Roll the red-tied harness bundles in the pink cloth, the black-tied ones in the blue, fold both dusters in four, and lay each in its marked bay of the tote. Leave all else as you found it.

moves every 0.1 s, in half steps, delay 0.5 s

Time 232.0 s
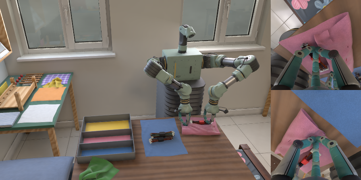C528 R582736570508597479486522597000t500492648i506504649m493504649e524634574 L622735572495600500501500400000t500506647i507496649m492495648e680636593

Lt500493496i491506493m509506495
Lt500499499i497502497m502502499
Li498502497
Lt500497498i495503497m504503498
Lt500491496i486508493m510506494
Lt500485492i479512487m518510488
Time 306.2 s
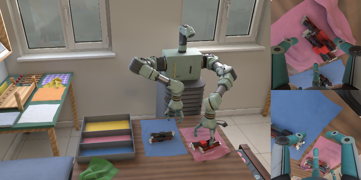C528 R561722566500600500599500515061t500461646i534519646m467519646e501631581 L603728524500600499512499401108t500562646i554469646m446469646e640650582

L496498500500494500500t500486500i489506500m511506500
L492498498500488500500i489506500m511506500
L489498498500486500500t500492500i489506500m511506500
L487498499500484500500i489506500m511506500
L490496499500486500500t500498500i491506500m509506500
L493496500t500494500i496503500m504503500
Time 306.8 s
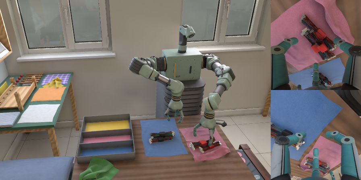C528 R561722566500600500599500515061t500461646i534519646m467519646e501631581 L602727524500600500514500401099t500556646i550471646m450471646e639650582

L498496501t500498500i499500500
Lt500496500i495502499m504503499
Lt500497500i498501500m502501500
Lt500495500
Lt500499500
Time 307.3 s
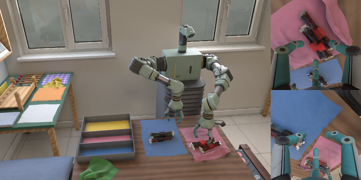C528 R561722566500600500599500515061t500461646i534519646m467519646e501631581 L600727523501600500522500402071t500548646i536479646m464479646e636652582

Lt500497500i496503500m505502500
L502498503t500500501i500500501m500500501
L500502504t500496499i496502499m504502499
L499510503499498498500t500499500i502499500m498499500
L497520502500498496500t500499500
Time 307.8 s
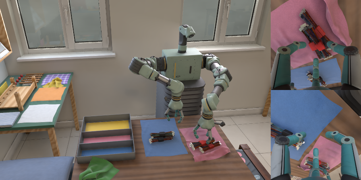C528 R561722566500600500599500515061t500461646i534519646m467519646e501631581 L599727523501600500523500403064t500541646i534480646m466481646e635652582

L496526500500496493500
L494528502
L495522503501498494500
L498514504
L500506504
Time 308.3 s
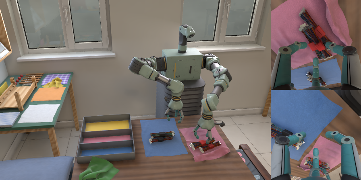C528 R561722566500600500599500515061t500461646i534519646m467519646e501631581 L599729523501600500524500403060t500539646i532481646m468481646e634653582

hold
hold
hold
Lt500496500i497502500m503502500
Lt500495500i496502500m504502500
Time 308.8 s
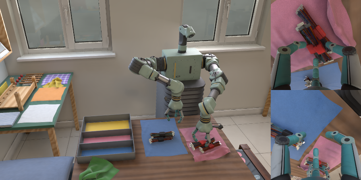C528 R561722566500600500599500515061t500461646i534519646m467519646e501631581 L598733522505600501525500403062t500539647i533481646m467481646e629657582

Lt500495500i496502500m504502500
Lt500495500i496502500m504502500
Lt500495500i496502500m504502500
Lt500495500i496502500m504502500
Lt500495500i496502500m504502500
Lt500495500i496502500m504503500
Lt500495500i496502500m504503500
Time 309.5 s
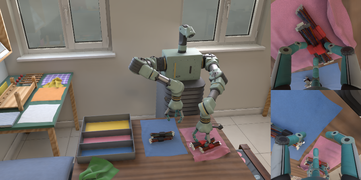C528 R561722566500600500599500515061t500461646i534519646m467519646e501631581 L598733522505600501525500403052t500534647i530483646m471483646e629658582

Lt500495500i496502500m504503500
Lt500495500i496502500m504502500
Lt500499500i496502500m504502500
Li496502500m504503500
Li496503500m504503500
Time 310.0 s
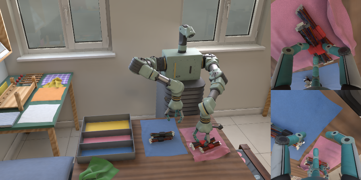C528 R561722566500600500599500515061t500461646i534519646m467519646e501631581 L598733522505600501525500403038t500526647i524486646m477486646e629658582

Li496503500m504503500
Li496503500m505504499
Li496503500m505504499
Li496503500m505504499
Li495503500m504503500
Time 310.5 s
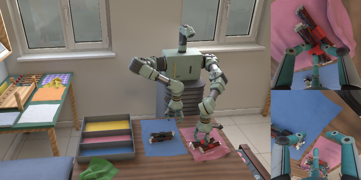C528 R561722566500600500599500515061t500461646i534519646m467519646e501631581 L598733522505600501525500403030t500525647i519489646m481488647e629658582

Lt500499499i495503500m504503500
Li494503499m505504499
Li494504499m505504499
Li494504499m505504499
Li495504499m505504499
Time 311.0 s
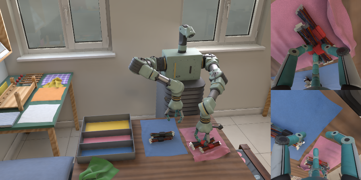C528 R561722566500600500599500515061t500461646i534519646m467519646e501631581 L598733522505600501525500403023t500526647i514492647m486491647e629658582

Lt500498499i495504499m505504499
Lm505504499
Lt500496499i496503498m503503498
Lt500491497i492506494m508505495
Lt500487495i487509490m512508491
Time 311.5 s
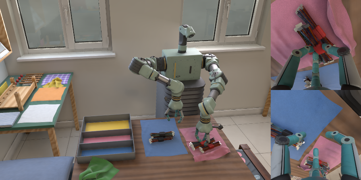C528 R561722566500600500599500515061t500461646i534519646m467519646e501631581 L598733522505600501525500403017t500527647i508494648m490493647e629658582

Lt500486495i486509490m513509491
Lm513508491
hold
hold
hold
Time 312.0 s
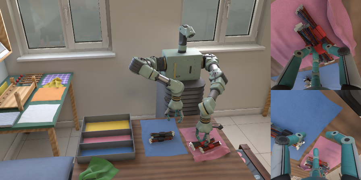C528 R561722566500600500599500515061t500461646i534519646m467519646e501631581 L598733522505600501525500403012t500527647i506496647m494495646e629658582

L503490505
L503482505
L503472505
L504468507
L508470516499502503500
L516474528498506508500
L520482546499510513500
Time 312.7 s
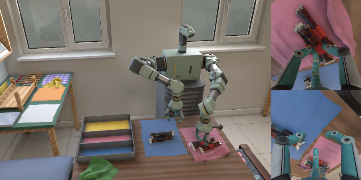C528 R561722566500600500599500515061t500461646i534519646m467519646e501631581 L598733522505600501525500403012t500527647i505496646m494496646e630657582

L525488562498514515500
L524498568499514517500
L520506565497514518500
L513514553498512515500
L508514542498510511500
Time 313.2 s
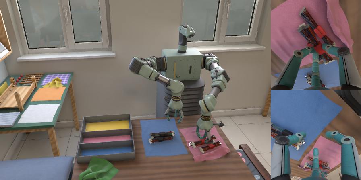C528 R561722566500600500599500515061t500461646i534519646m467519646e501631581 L600728525502600500523500403012t500527647i505496646m494496646e637651582

L506510527500506507500
hold
hold
hold
hold
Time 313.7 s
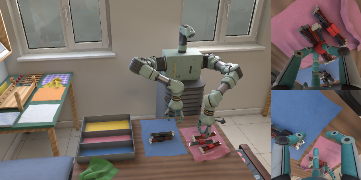C528 R562722567500600500599500515061t500461646i534519646m467519646e501631581 L603730536492600499514500401012t500527647i505496646m494496646e655647583

L503502505
L506508506500502500500
L510516508
L511520510
L511522510498502501500
L510526508500502500500
